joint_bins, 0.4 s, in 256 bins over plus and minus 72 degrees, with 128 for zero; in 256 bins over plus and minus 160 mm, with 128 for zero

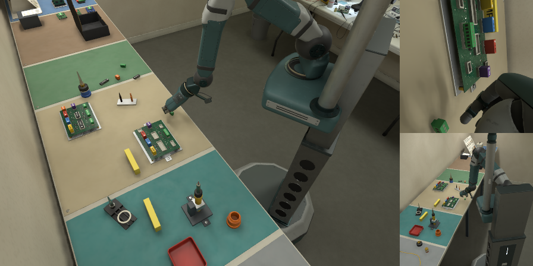R joints -30 50 122 -38 -57, 514 239 42, 55 -27 -79, 30 95 -12, 15, tips 15 26 124, 15 68 125, 7 44 75. Torso joints 756. Base. Camera -47 902 849, 35 -57 -75, -85 -53 1

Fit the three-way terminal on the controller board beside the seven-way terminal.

128 140 130 102 129 40 128 128 128 128 128 128 128 128 128 128 128 128 128
